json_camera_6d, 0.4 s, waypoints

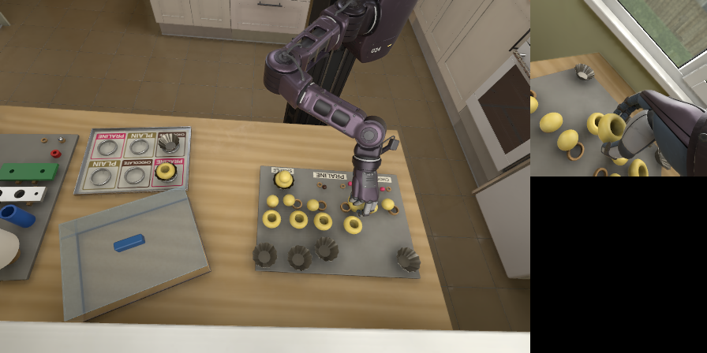R 252 66 715, -7 48 87, 12 87 -47, 45, tips 13 9 104, 20 66 105, 5 67 105, -8 35 49, -18 34 45. Base. Camera 770, 7 -48 -87
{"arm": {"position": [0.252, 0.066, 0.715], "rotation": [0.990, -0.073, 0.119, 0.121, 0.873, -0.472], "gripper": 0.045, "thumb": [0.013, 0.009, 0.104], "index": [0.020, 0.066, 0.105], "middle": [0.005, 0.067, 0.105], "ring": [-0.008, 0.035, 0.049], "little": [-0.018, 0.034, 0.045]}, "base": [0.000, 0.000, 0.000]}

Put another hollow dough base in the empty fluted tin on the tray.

{"arm": {"position": [0.152, 0.025, 0.730], "rotation": [0.980, 0.196, -0.022, -0.182, 0.857, -0.482], "gripper": 0.029, "thumb": [0.013, 0.017, 0.103], "index": [0.020, 0.062, 0.104], "middle": [0.005, 0.062, 0.104], "ring": [-0.008, 0.035, 0.049], "little": [-0.018, 0.034, 0.045]}, "base": [0.000, 0.000, 0.000]}
